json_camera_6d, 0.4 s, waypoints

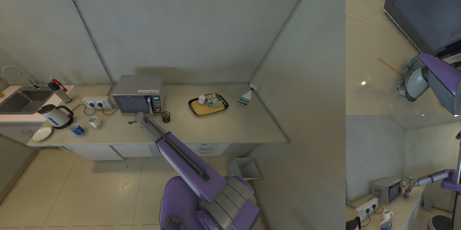R -259 102 1029, 3 76 64, -17 -63 76, 2, tips 18 32 104, 18 63 105, 6 36 87, -8 31 78, -18 32 70. Base. Camera 879, 0 -62 -78
{"arm": {"position": [-0.259, 0.102, 1.029], "rotation": [-0.985, 0.136, -0.110, -0.172, -0.631, 0.756], "gripper": 0.002, "thumb": [0.018, 0.032, 0.104], "index": [0.018, 0.063, 0.105], "middle": [0.006, 0.036, 0.087], "ring": [-0.008, 0.031, 0.078], "little": [-0.018, 0.032, 0.070]}, "base": [0.000, 0.000, 0.000]}

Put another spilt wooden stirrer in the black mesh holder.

{"arm": {"position": [-0.265, 0.113, 1.046], "rotation": [-0.985, 0.136, -0.111, -0.172, -0.633, 0.755], "gripper": 0.003, "thumb": [0.018, 0.032, 0.104], "index": [0.018, 0.063, 0.105], "middle": [0.006, 0.036, 0.086], "ring": [-0.009, 0.031, 0.077], "little": [-0.018, 0.032, 0.070]}, "base": [0.000, 0.000, 0.000]}
